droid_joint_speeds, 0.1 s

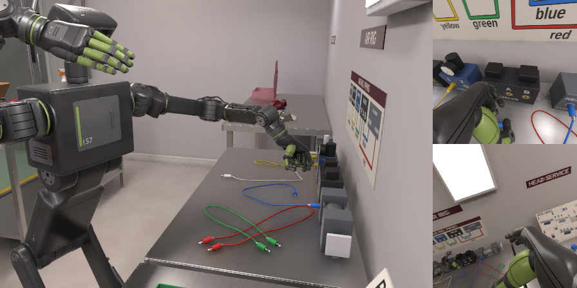R joints 101 63 -34 130 -84 82 -76, 334 -136 481, 21 80 -56, 98 -18 10, 96, tips 15 -12 123, 21 106 124, 4 106 125, -13 107 122, -28 104 102. L joints 56 66 -53 90 55 -64 85, 577 421 92, 26 -39 -88, -63 -76 15, 12, tips 17 -27 106, 17 -66 108, 7 -43 74, -10 -40 66, -21 -39 59. Torso joints 464. Base. Camera 941 -680 520, -51 81 -28, 84 53 0

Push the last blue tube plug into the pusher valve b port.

[0.00, 0.00, 0.00, 0.00, 0.00, 0.00, 0.00, 0.00, 0.000, 0.000, 0.000, 0.000, 0.000, 0.000, 0.000, 0.000, 0.000, 0.000, 0.000, 0.000, 0.000, 0.000, 0.000, -0.44, 0.48, 0.04, -0.13, 0.85, 1.11, -1.46, 0.87, 0.000, 0.000, 0.000, 0.000, 0.000, 0.000, 0.000, 0.000, 0.000, 0.000, 0.000, 0.000, 0.000, 0.000, 0.000, 0.000, 0.000, 0.000, 0.00]
